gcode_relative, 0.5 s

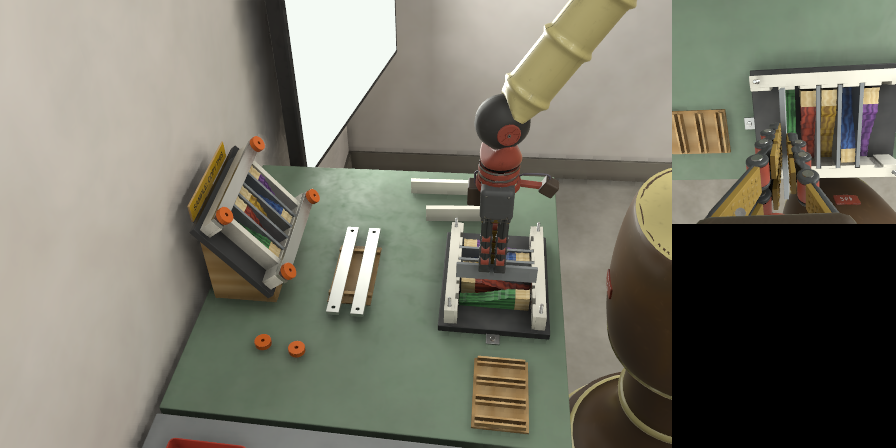R 431 142 128, 0 4 -100, 0 -100 -4, 5. Base. Camera 451 1081 1022, 20 -73 -65, -98 -19 -8

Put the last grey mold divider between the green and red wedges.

G91 G1 X1.3 Y-13.7 Z-20.8 A0.0 B0.0 C0.0 S0.3
